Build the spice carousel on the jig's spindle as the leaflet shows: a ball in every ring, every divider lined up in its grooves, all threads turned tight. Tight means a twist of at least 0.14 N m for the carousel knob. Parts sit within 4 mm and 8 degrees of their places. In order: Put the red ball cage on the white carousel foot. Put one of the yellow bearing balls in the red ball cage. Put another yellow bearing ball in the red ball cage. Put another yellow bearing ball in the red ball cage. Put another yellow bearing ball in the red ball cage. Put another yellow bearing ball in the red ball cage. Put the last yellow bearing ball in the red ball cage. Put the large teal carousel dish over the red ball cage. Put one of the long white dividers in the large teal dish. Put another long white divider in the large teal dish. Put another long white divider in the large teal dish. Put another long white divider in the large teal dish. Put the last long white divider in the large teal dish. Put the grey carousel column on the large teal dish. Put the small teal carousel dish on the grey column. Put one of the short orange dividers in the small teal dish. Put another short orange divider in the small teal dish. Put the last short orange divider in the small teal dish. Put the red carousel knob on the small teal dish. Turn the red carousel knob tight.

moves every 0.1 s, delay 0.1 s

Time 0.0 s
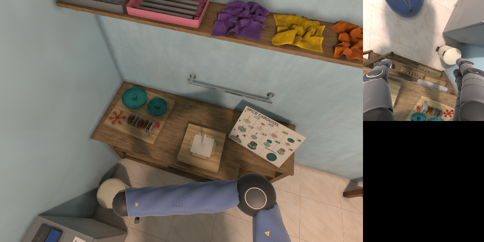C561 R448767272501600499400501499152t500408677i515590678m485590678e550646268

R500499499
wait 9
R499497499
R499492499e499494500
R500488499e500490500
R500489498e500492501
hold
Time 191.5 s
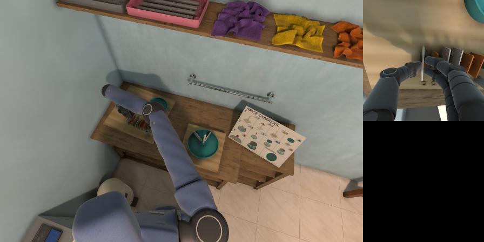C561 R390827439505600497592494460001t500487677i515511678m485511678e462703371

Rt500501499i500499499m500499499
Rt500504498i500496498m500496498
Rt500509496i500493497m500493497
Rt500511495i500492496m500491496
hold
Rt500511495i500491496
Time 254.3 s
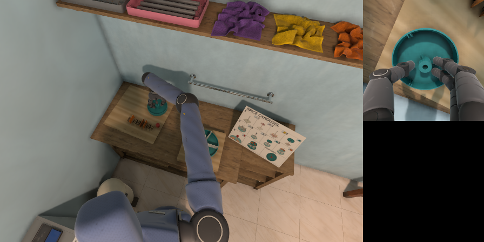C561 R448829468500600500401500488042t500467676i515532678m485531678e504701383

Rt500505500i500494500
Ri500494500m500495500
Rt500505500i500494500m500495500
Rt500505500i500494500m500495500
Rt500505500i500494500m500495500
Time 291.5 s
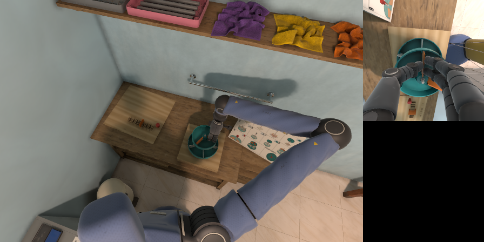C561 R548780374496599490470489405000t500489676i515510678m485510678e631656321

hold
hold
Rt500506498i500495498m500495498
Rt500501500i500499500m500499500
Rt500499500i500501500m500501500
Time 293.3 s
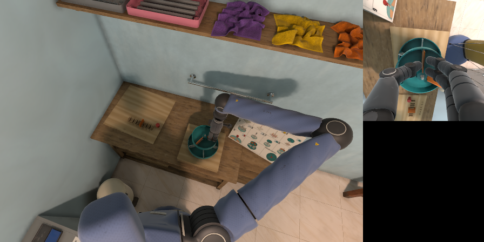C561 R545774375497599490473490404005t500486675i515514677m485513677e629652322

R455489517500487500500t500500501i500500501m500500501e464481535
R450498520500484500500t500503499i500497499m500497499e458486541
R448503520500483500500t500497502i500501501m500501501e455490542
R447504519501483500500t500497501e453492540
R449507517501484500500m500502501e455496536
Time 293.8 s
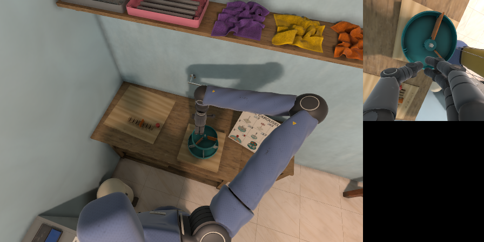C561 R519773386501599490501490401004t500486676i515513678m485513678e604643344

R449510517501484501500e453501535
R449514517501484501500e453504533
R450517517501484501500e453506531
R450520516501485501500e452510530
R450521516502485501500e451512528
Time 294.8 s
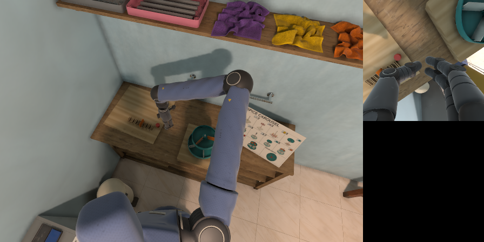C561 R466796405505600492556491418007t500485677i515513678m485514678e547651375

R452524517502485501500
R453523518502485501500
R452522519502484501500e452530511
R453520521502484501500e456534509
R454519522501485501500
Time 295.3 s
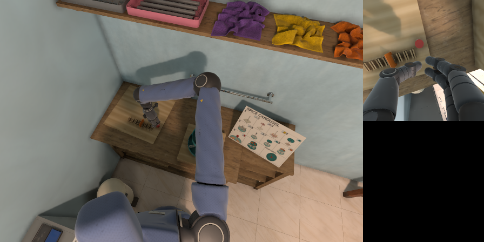C561 R440808416506600494578492438007t500485677i515513678m485514678e520664381

R455518522501485501500
R456517522502486500500
R464517519502488500500e456523498
R472516514502491501500e473530500
R486515508502495501500e487527501
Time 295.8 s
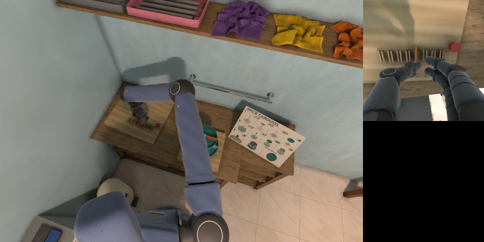C561 R419818427506600496590493458007t500485677i515513678m485514678e496676381

R496512503e495519501
R500506500
R500502500
hold
R500499499
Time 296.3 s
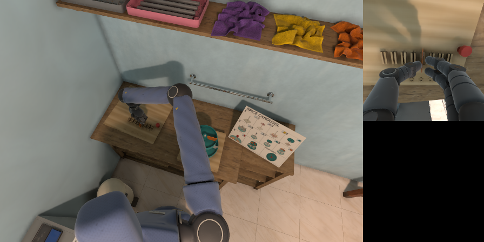C561 R418822428506600497591494459007t500485677i515513678m485514678e495680381

hold
hold
hold
hold
R498505499500499500500
R498511500
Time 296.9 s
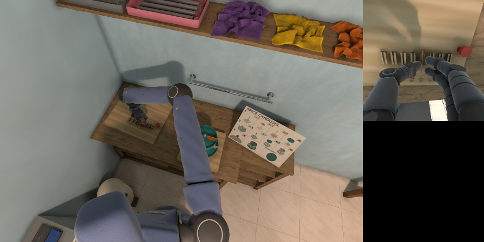C561 R418823428506600497591494460007t500485677i515513678m485514678e495681381

R498513500
R499509500
R499504499
hold
hold
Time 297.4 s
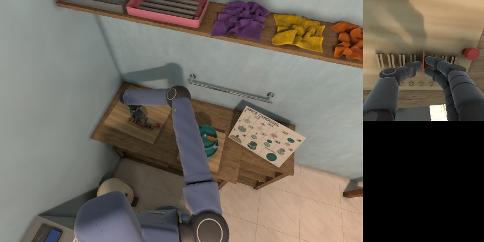C561 R417828428506600497591494460007t500485677i515513678m485514678e493684381

Rt500504500i500496500m500496500
Rt500505500i500495500m500495500
Rt500505500i500495500m500495500
Rt500501500i500499500m500499500
Rt500504498i500497498m500497498
Rt500509496i500493497m500494497
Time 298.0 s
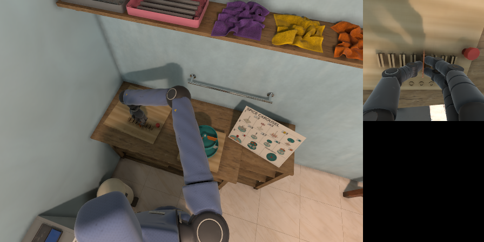C561 R417828428506600497591494460001t500487677i515511679m485511679e493684381

Rt500512494i500491496m500491496
Rt500511495
Rt500511495i500491496
hold
hold
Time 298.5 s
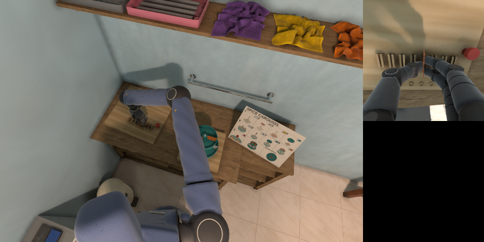C561 R417828428506600497591494460000t500489676i515510678m485510678e493684381

R499489499
R502479498
R513470493500498501500
R527467488501496502500
R539469484501495503500
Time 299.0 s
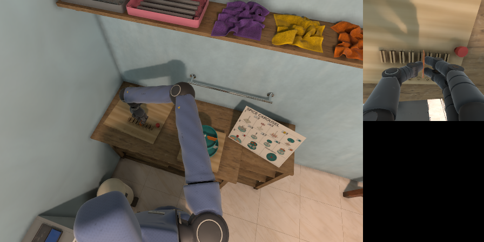C561 R423817426504600499593496462000t500489676i515510678m485510678e504675382

R545472481501494504500
R548473480501493504500e563472496
R548474480500493504500
R548474481500493504500
R548474482500493505500
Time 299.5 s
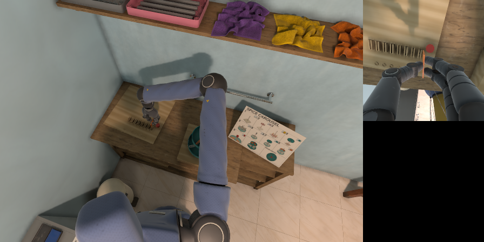C561 R449803416496600502597504474000t500489676i515510678m485510678e538660379

R548474483500492505500
R550475484500491505500e565484479
R549475486500491506500e564486475
R549475487500491506500e564490472
R548476488500490506500e563493469
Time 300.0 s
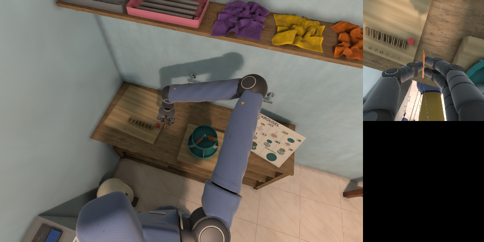C561 R475790408485599502598515490000t500489676i515510678m485510678e574650366

R550476489500490507500e563495465
R550476488499490507500
R550477488499490507500
R550479488499491506500
R552480488498492506500e551505458
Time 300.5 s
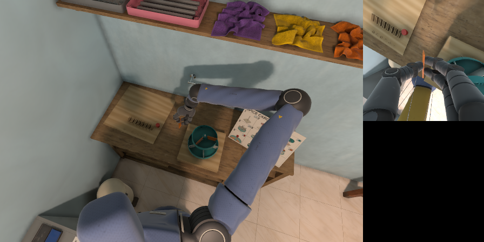C561 R502778401472596498595529508000t500489676i515510678m485510678e608649344

R552482488498493507500e547507457
R552485487498494507500
R550488486498495506500
R547493486498497505500
R540499488499498504500e532530467
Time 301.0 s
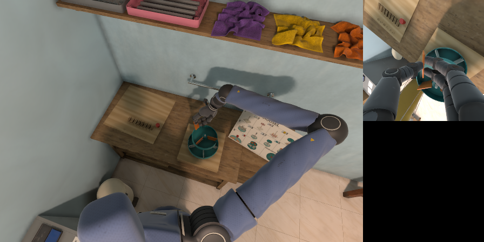C561 R530771394460591493590541517000t500489676i515510678m485510678e632656320

R532503490499498503500e526537475
R520508494e515530488
R507510498e505518499
R499507499e502512502
R498502499e501509501
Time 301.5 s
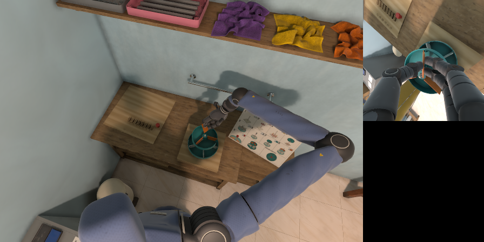C561 R539775391457590491588544518000t500489676i515510678m485510678e639669313

hold
hold
hold
hold
hold
R498499499499500500500
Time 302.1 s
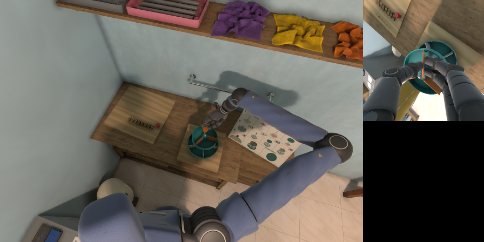C561 R539775391457590491588544518000t500489676i515510678m485510678e640670313

R497501498498499499500e497504507
R497502498498499498500e495504509
R498504499e497506506
R499502499500500499500e499508503
R499501498500500498500
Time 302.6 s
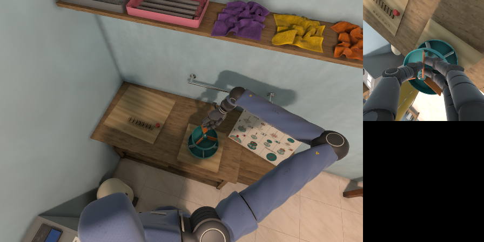C561 R538777391459590488589543517000t500489676i515509678m485510678e638672316

R497499498501500495500
R494498498503500490500
R492497497504500486500
R491497497503500485500
R492497497503500485500
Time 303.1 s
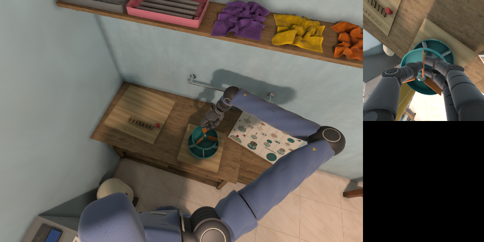C561 R537777390474596492594527519000t500489676i515509678m485510678e632666323

R492499497503499485500e477482525
R492500497504499485500e472476526
R492500497504500486500e473477524
R493500496504500488500e475483521
R495502497503500491500
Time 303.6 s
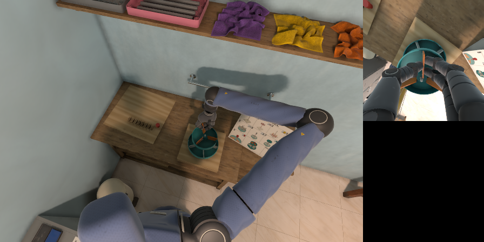C561 R534777390499600498598501520000t500489676i515509678m485510678e618655336

R497504498
R499505498
R500504499
R499503499
R499503499
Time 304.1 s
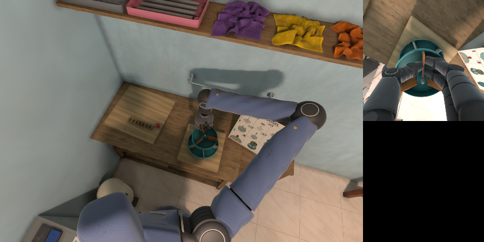C561 R533780389505600500598495520000t500489676i515509678m485510678e615655339

R499502499
hold
hold
R499499498t500507497i500494498m500494498
Rt500502499i500499499m500498499
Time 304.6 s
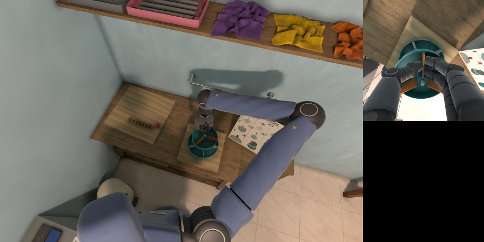C561 R533781389505600500598495520000t500489676i515510678m485510678e615656339

Rt500499500i500501500m500501500
Rt500498500i500502500m500503500
Rt500497500i500503500m500504500
R499499499t500496500i500504500m500504500
hold
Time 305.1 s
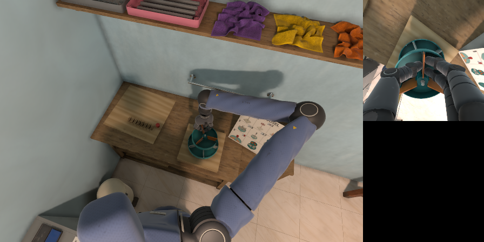C561 R533781389505600500598495520006t500486676i515513678m485514678e616656339

hold
Rt500499500m500501500
Rt500499500i500501500
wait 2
R499489499t500494500i500506500m500506500
R497480500t500486500i500514500m500514500
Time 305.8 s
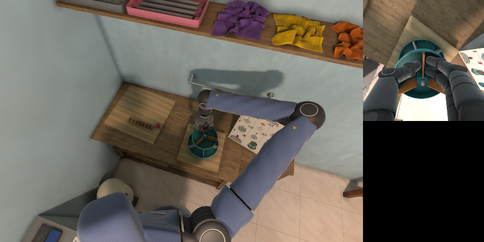C561 R533781389505600500598495520011t500483676i515516678m485516678e616655339

R486478503500504500500t500486500i500514500m500514500
R473482508500508500500
R461494513500511500500e470493525
R454506516500513501500e464499530
R452514517500514501500
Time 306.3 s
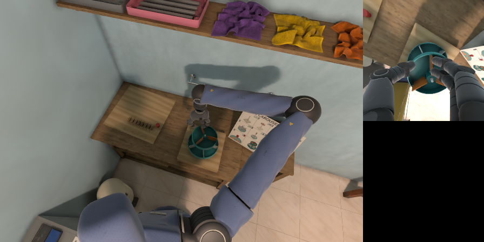C561 R521774394505600499600495507040t500468676i515530678m485530678e603651348

R455519517500514501500
R457523517501515501500
R459525517501515501500
R460528517501515502500e466521525
R460529518501514502500
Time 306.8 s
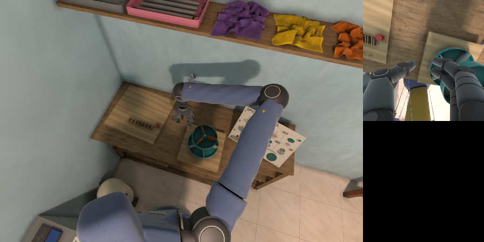C561 R497786404504600498598496480040t500468676i515530678m485531678e582659365

R461529517502514501500
R462529516502515501500
R461530516501515501500
R460529516501515501500
R459527515502515501500
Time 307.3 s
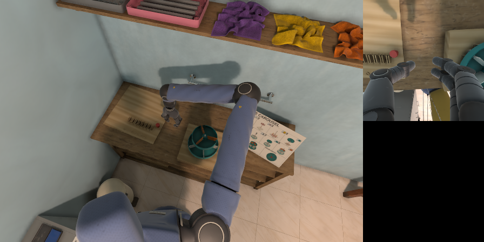C561 R476803414502600497589497454040t500468676i515530678m485531678e561673376

R459525513502515501500e463525513
R459524511502515501500e463523511
R461522509502514501500
R468520507501512501500
R477519505501509501500
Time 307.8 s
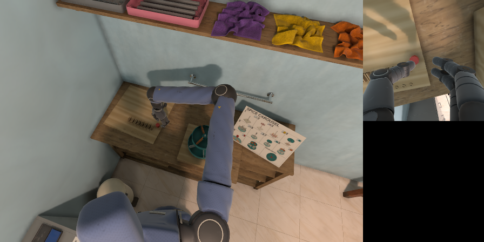C561 R455817421501600498573498432040t500468676i515530678m485531678e542685382

R487516502
R495511500
R499505499501501500500
R500502499
hold
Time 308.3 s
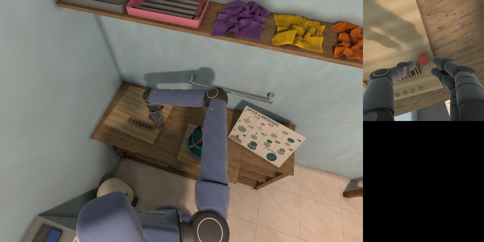C561 R450824422500600499568499427040t500468676i515530678m485531678e538689383

R499499499
hold
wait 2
R500507500501499500500
R500515501
R499517501
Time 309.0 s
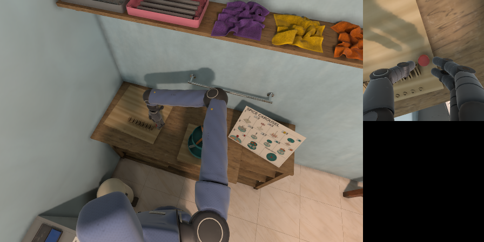C561 R450827423500600500569500428040t500468676i515530678m485531678e538692383

R499513501
R500508499
hold
hold
hold
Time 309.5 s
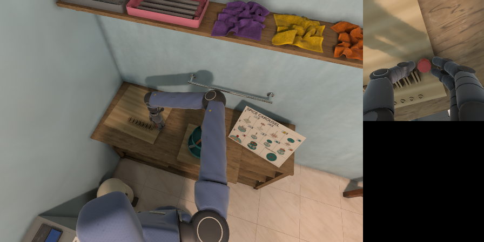C561 R450832423500600500569500428040t500468676i515530678m485531678e537694383

Rt500504500i500496500m500496500
Rt500505500i500495500m500495500
Ri500495500
Rt500504500i500495500m500495500
Rt500504500i500495500m500495500
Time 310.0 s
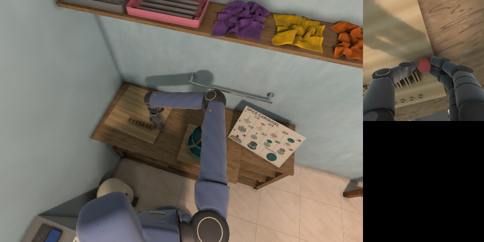C561 R450832423500600500569500428030t500473676i515525678m485525678e537694383

Rt500504500i500495500m500495500
Rt500499500i500499500m500495500
Rt500502499i500498499m500499499
Rt500507498i500495498m500496498
Rt500512496i500493497m500494497
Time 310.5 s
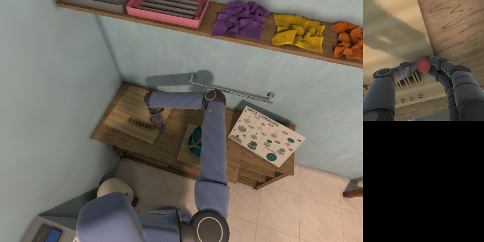C561 R450832423500600500569500428025t500474676i515522678m485522678e537694383

Rt500509497i500494498m500495498
hold
Rm500494499
Ri500493498
Rt500508497
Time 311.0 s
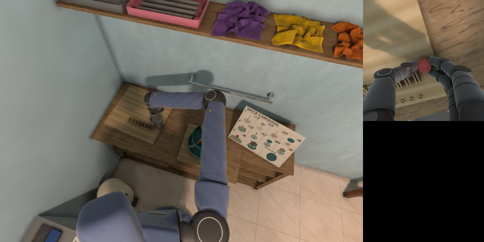C561 R450832423500600500569500428024t500476676i515522678m485522678e537694383

R499497499t500509497m500493498
R499489499
R501478498500499500500i500492498
R507467495500495500500
R515462490500491500500e520471496
